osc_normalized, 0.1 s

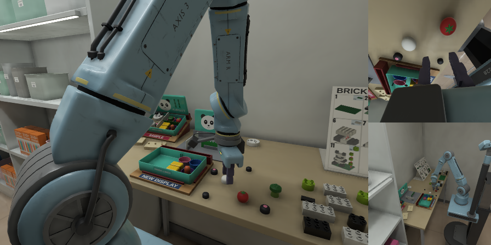R 428 -86 68, 1 0 -100, -87 -50 0, 35. Base. Camera -58 -221 367, 84 46 -30, 47 -88 -3

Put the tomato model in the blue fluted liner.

[-0.006, -0.075, -0.025, 0.000, 0.000, 0.000, 0.02, 0.000, 0.000, 0.000]
